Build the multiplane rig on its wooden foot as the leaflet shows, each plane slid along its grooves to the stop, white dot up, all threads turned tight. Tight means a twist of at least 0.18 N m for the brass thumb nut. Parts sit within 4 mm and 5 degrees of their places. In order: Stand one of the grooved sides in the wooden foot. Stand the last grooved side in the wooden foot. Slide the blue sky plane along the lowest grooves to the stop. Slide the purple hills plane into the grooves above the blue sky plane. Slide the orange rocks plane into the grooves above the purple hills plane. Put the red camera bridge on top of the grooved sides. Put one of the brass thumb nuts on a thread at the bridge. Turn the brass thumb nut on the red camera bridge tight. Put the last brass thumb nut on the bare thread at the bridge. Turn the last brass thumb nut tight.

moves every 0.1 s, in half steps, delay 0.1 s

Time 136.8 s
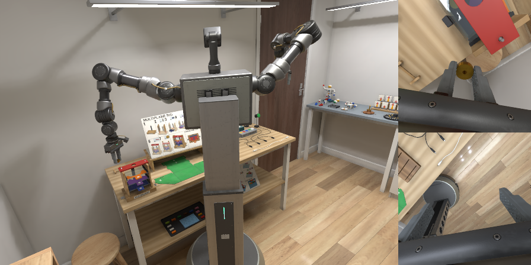C522 R634579640500600500600500499110e648499579 L364654542499600500472499404026e363528570

L529490442499488498500
L519500465
L508502485
L503502497500500500500
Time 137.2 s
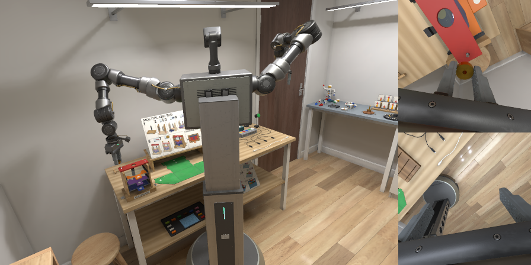C522 R633579639500600500600500499110e648499579 L370652532500600500479500402026e361531567

hold
hold
hold
L503504497
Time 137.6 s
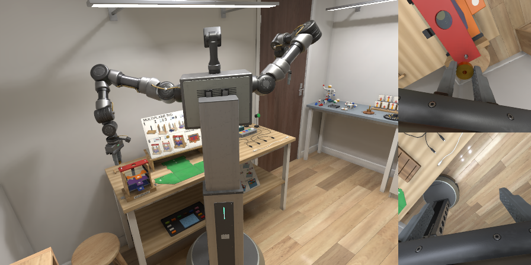C522 R634579640500600500600500499110e648499579 L370652532500600500479500402026e361531566

L506506498
L508508498
L508508500
L506510498
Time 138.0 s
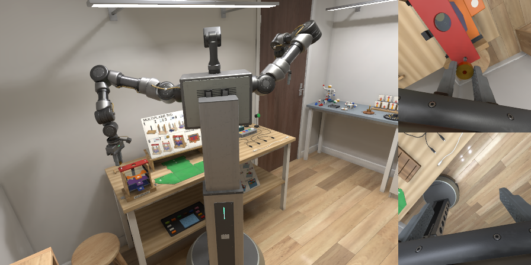C522 R633579640500600500600500499110e648499579 L371653532500600500479500402026e361532566

L504512499
L502512499
L504512499
L502512499
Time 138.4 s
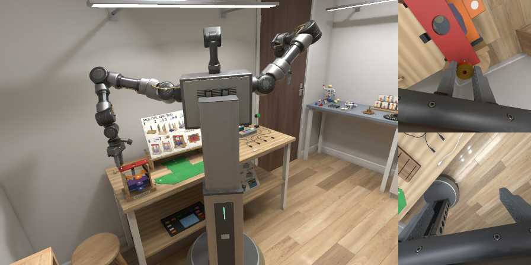C522 R634579639500600500600500499110e648499579 L372656531500600500479500402026e360534565

L502512499
L500512500
L500512500
L500512500
